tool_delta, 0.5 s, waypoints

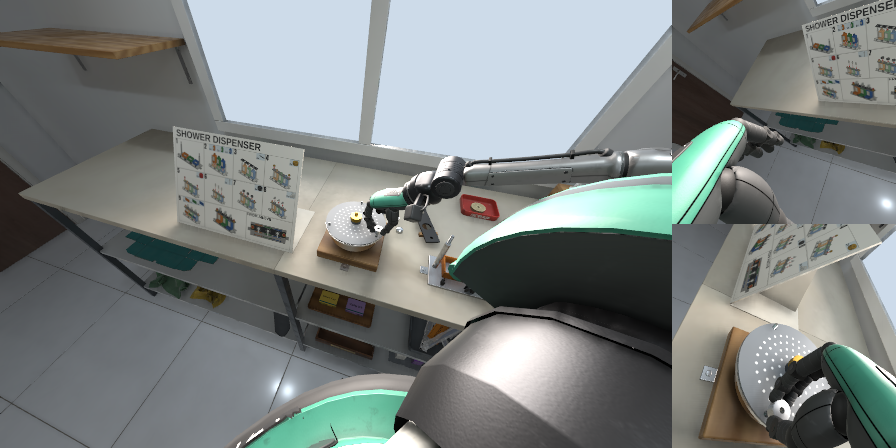R 116 428 392, 0 100 0, -80 0 59, 12, tips 15 32 124, 24 57 125, 7 61 126, -10 42 56, -22 42 51. L -361 163 127, 0 100 0, 53 0 -85, 96, tips 15 12 123, 21 -106 124, 4 -106 125, -13 -107 122, -28 -104 102. Base. Head -32 45. Camera 555, 1 72 69, 100 -2 0

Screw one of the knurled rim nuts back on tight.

R502500506500500500488t502520493i499491497m499489495r500500500l501499501 L500500500
